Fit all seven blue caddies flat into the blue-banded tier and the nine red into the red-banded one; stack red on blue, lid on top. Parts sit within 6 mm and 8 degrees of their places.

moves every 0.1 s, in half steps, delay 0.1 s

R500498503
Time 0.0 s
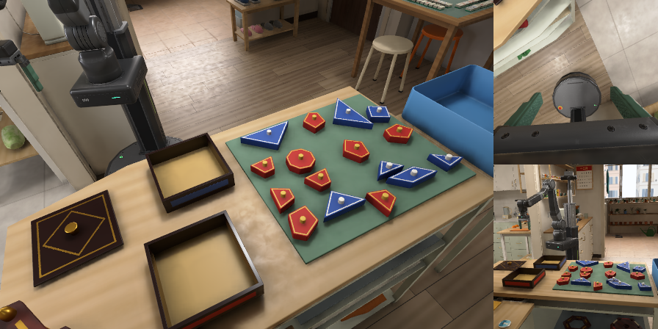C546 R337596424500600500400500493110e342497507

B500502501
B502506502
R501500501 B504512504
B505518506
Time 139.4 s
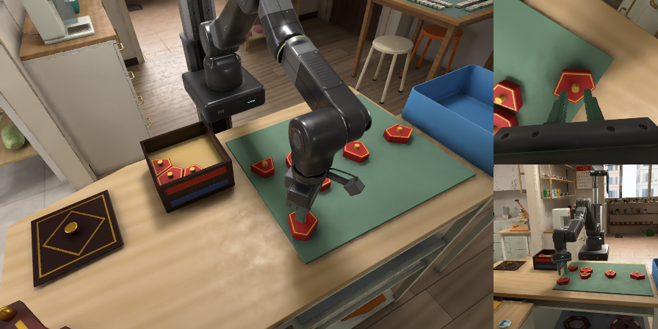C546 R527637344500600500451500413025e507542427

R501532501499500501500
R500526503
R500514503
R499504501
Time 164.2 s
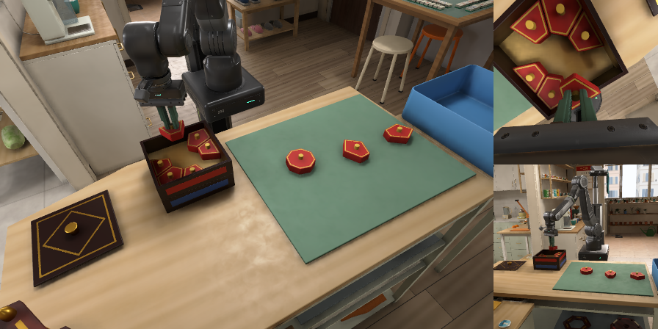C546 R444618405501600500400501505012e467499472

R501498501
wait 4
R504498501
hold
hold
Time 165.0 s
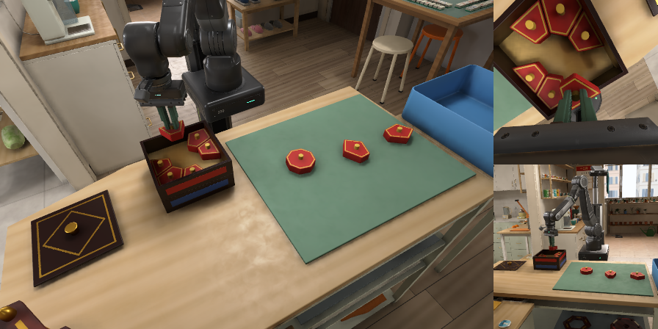C546 R444618405501600500400501505012e467499472

hold
R500508503
R500520503499500501500
R500528503
R501530501
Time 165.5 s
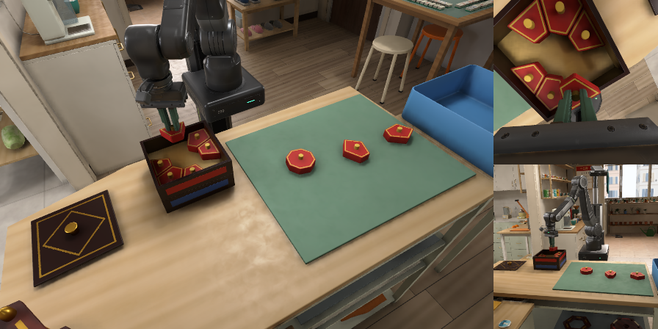C546 R444621405500600499400500505012e467500470

R501532501
R501530504
R503528506
R503522506
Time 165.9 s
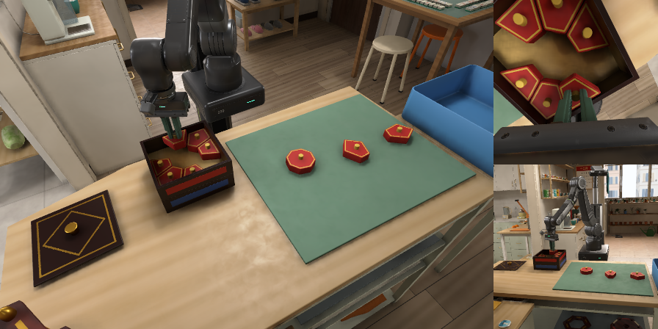C546 R444628405500600499400500505012e466502465

R503516506
R501510504
R501504501
hold
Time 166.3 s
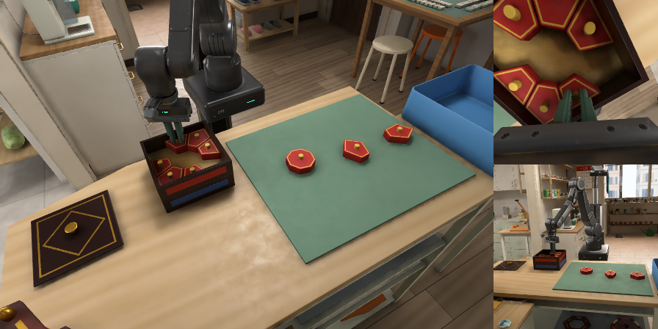C546 R445631406500600499400500505012e466503463

hold
R501500501500500500514
hold
hold
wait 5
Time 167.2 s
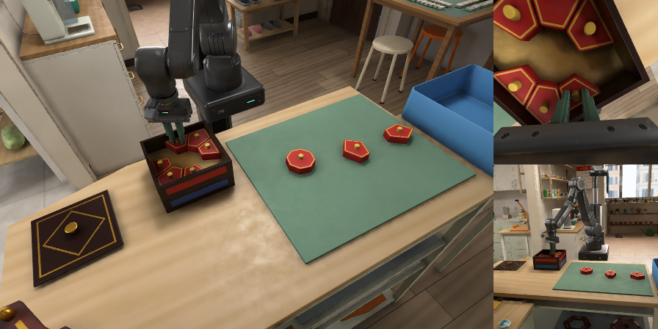C546 R445632406500600499400500505026e466503463

R500494503
R500486503
R501470501
R501454501
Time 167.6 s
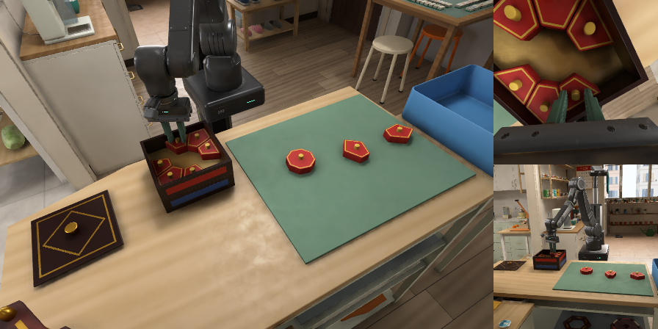C546 R445630406500600499400500505026e466502465

R506454503
R514468503
R534484503500504500500
R556494506500508500500
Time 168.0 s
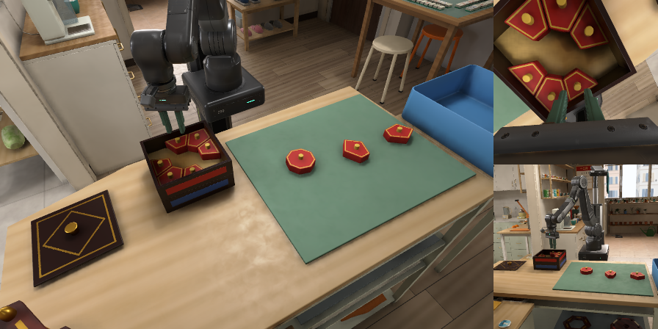C546 R447621406500600499400500505026e468500471

R576498509500508500500
R586498511500510500500
R589500511500510500500
R588500510500510500500
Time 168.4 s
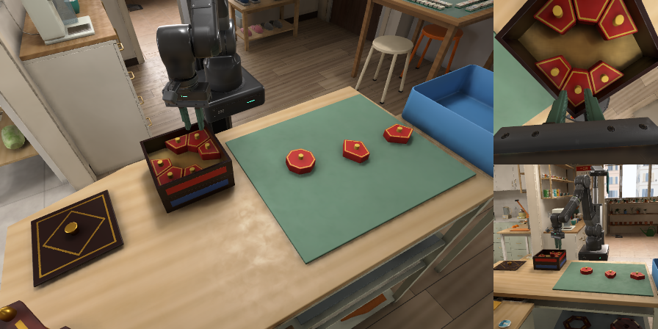C546 R464621407499600499401499513026e475499474

R588500510500510500500
R589498511500510497500
R589498511500512497500
R588498510500512500500
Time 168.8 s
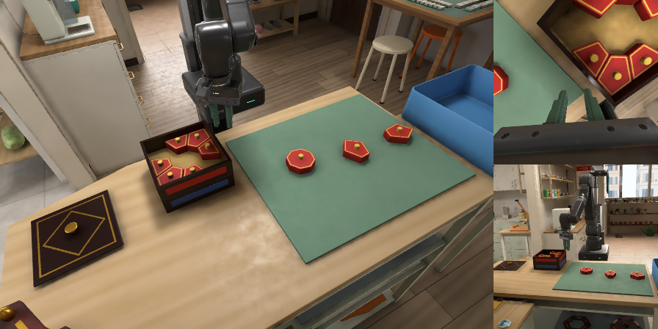C546 R484621409500600500402500520026e481498477

R588500510500510500500
R588500510500510497500
R588500510500510497500
R588498510500510500500
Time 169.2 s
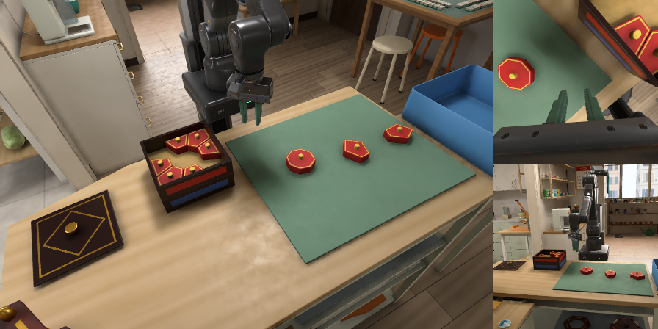C546 R503621411500600500404500529026e488499477

R586498511500510500500
R586500511500510497500
R586500508500510497500
R586498508500510500500
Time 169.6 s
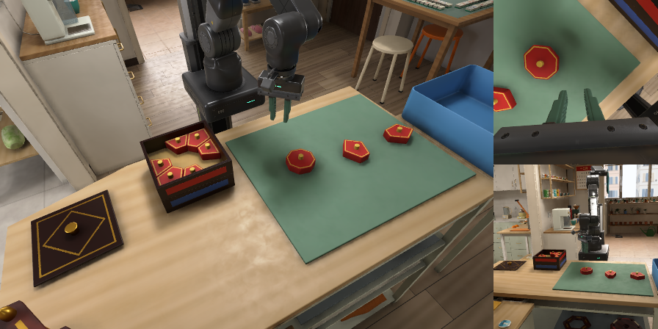C546 R523621413500600500407500536026e496501477

R588498510500512500500
R588500510500512497500
R586500511500510497500
R586498511500510500500
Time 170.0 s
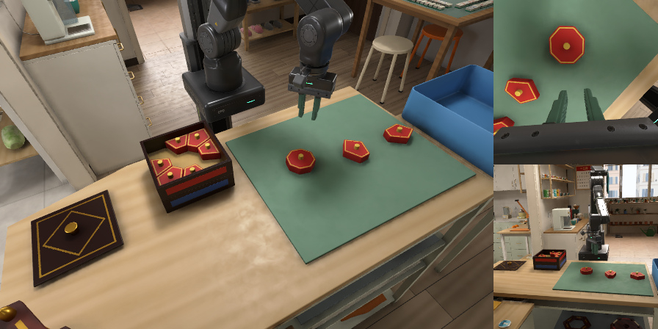C546 R542621415500600500410500544026e506504476

R588498510500510500500
R586498508501510499500
R585500510500510497500
R586500511499510499500
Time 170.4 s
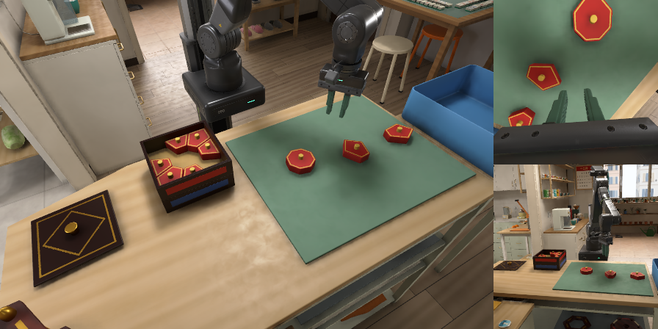C546 R562621417499600500414499551026e516509475

R586498511500510500500
R585498510501510499500
R585502510500510497500
R585510510499510499500
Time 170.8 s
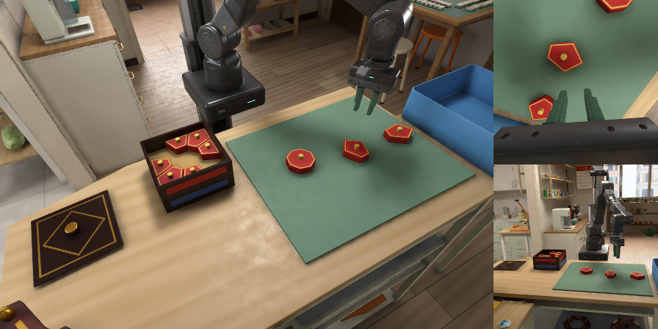C546 R582621419500600500418499558026e527515474

R585524510500510500500
R585544510500512500500
R578552508499510499500
R564546508500508497500
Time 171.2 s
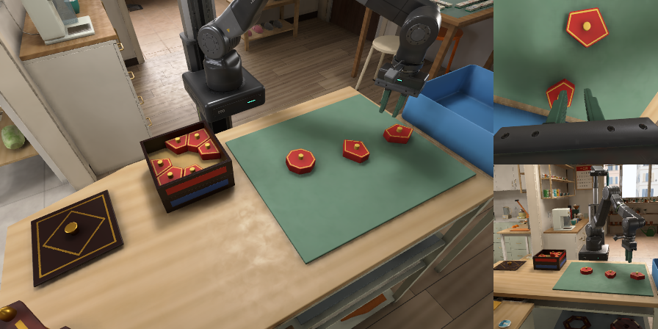C546 R601629421499600500424499564026e540527473

R544534505500506497500
R525520503
R511508503
hold
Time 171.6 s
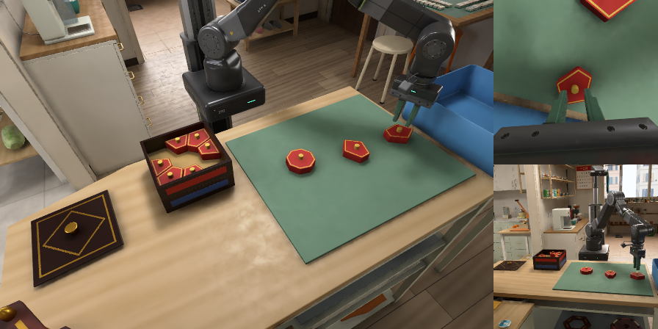C546 R610635422500600500426500567026e545532472

hold
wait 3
R496498499
hold
hold
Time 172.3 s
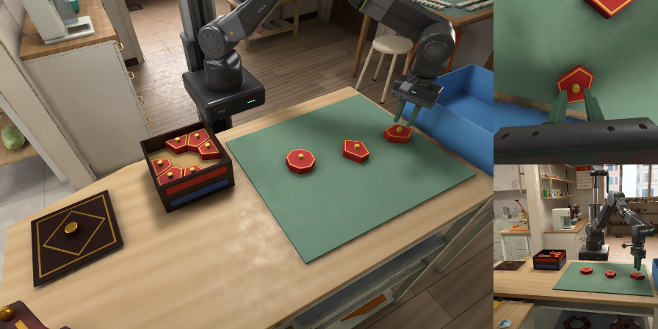C546 R610636422500600500426500567026e546533472

hold
R496504501
R496512501
R499524501
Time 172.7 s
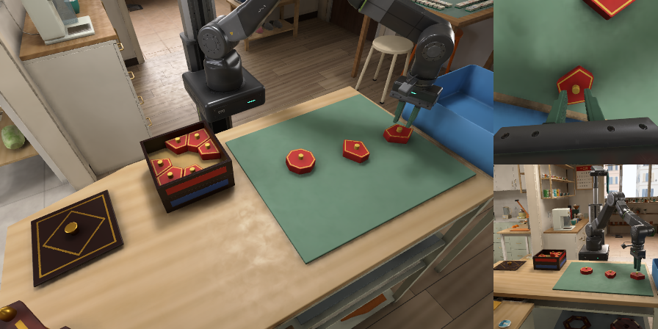C546 R610637422500600500426500567026e546533472

R499532501
R497526503
R496514501
R497504500
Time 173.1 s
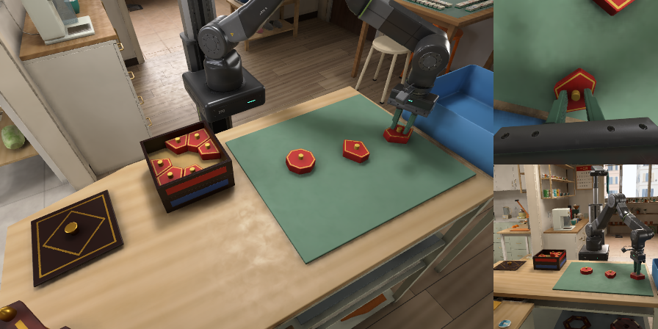C546 R610643422500600500426500567026e548536471

hold
R499498501
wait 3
R497498500500500500474
hold
hold
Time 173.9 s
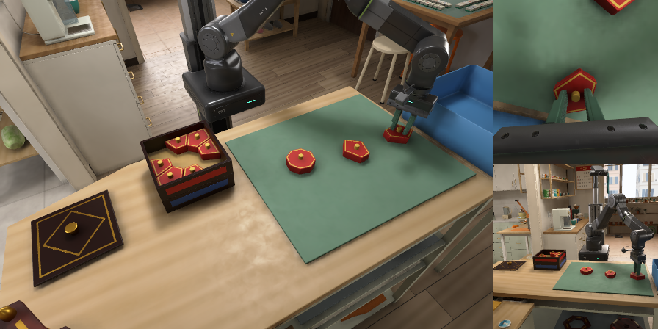C546 R610643422500600500426500567026e548536471

hold
hold
hold
R499492501
R499482501
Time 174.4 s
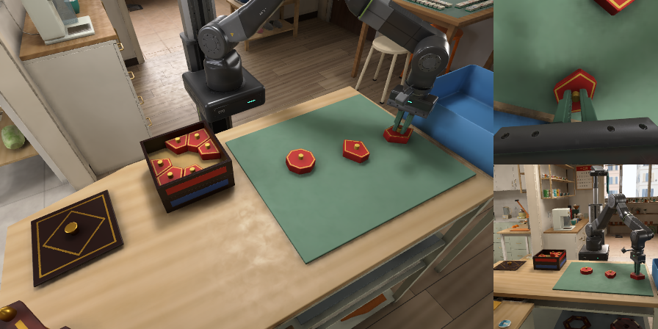C546 R610643422500600500426500567013e548536471

R497462500
R496438501
R492424500500502500500
R483420497
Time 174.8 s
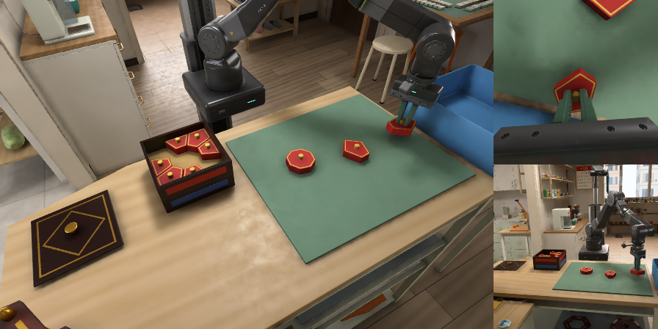C546 R609631422500600500426500567013e544530473

R462422490500504500500
R434426484500506500500
R413440479500508500500
R404462476500510500500
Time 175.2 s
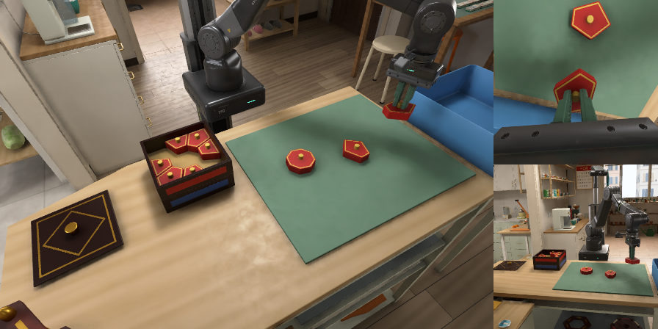C546 R597616418500600500429500570013e532520474

R401482473500510500500
R400492475500510500500
R398496476501510501500
R401498476501510501500
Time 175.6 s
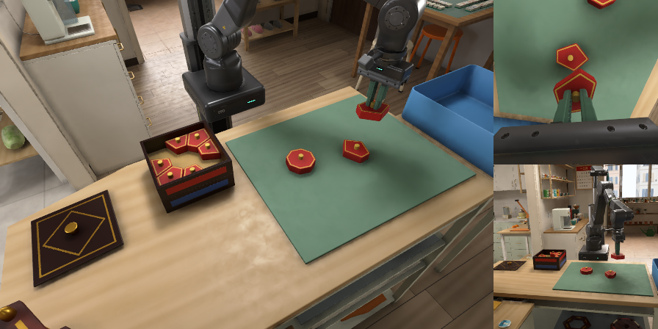C546 R575614413500600500435500576013e520512473

R400498475500510500500
R400498475499510501500
R400498475499508501500
R403498475500508500500
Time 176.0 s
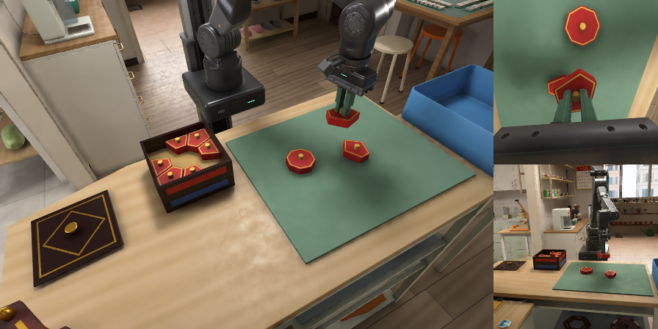C546 R553614407500600500440500580013e509507472

R401498476500510500500
R400498475499510501500
R400498475499510501500
R403498475500510500500
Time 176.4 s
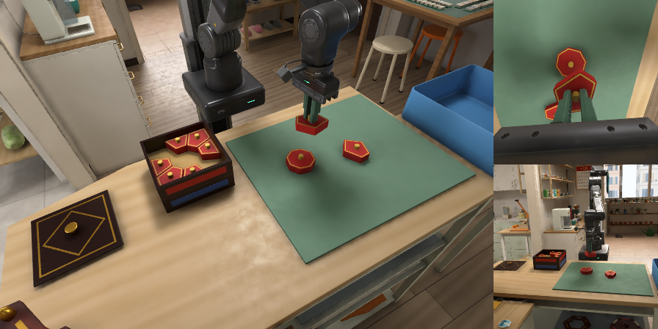C546 R532614401500600500447500584013e499504471

R401498476500510500500
R401498476500510500500
R401498476500510503500
R401498476500510503500
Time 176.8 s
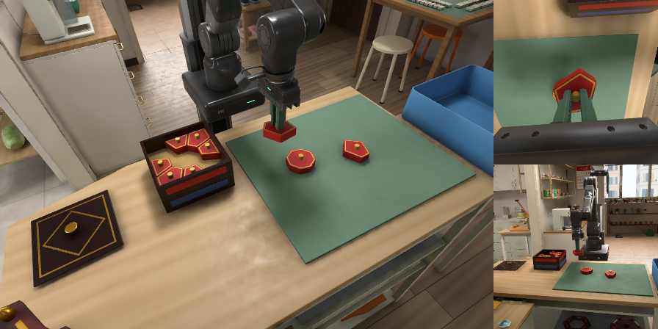C546 R510614395500600500453500588013e491503469

R403498475500510500500
R401498476500510500500
R401500476499510501500
R403504475499510501500
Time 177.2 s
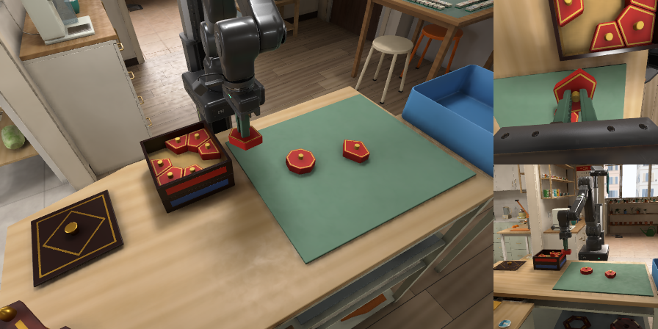C546 R488614389500600500460500592013e483503465

R411508478500508500500
R427514482500506500500
R448514489499506501500
R469510494
